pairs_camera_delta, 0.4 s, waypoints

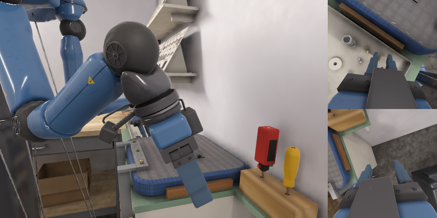R 48 118 301, 41 89 21, 13 17 -98, 64. L -96 151 1060, 40 86 -33, -76 11 -64, 27. Base. Camera 368, 1 -98 -17

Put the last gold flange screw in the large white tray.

R: position x=+0 y=+0 z=+0 | L: position x=-3 y=-18 z=+0 rotation rx=+0.1 ry=-0.1 rz=+0.1 | base forward=+0 left=+0 turn_left=+0.0
